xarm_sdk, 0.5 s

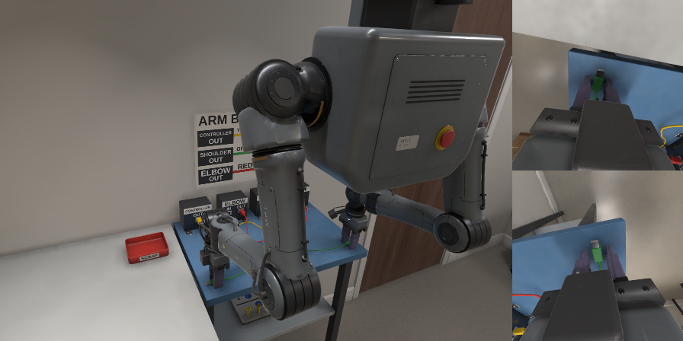R 277 -254 14, 0 0 -100, -100 1 0, 32. L 278 259 13, 0 0 -100, 100 0 0, 26. Base. Camera -455 511 723, 82 -41 -40, -43 -90 5
right.set_servo_cartesian([276.5, -254.0, 13.6, 179.9, -0.1, -90.4])
right.set_gripper_position(290)
left.set_servo_cartesian([277.7, 259.3, 13.4, 179.9, -0.2, 90.1])
left.set_gripper_position(238)
base.move(0.0, 0.0, 0.0)

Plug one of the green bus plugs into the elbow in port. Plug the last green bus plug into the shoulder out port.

right.set_servo_cartesian([282.6, -250.1, 23.7, 179.9, -0.1, -88.3])
right.set_gripper_position(0)
left.set_servo_cartesian([283.6, 255.4, 23.5, 179.9, -0.2, 88.1])
left.set_gripper_position(0)
base.move(-0.1, 0.0, 0.0)
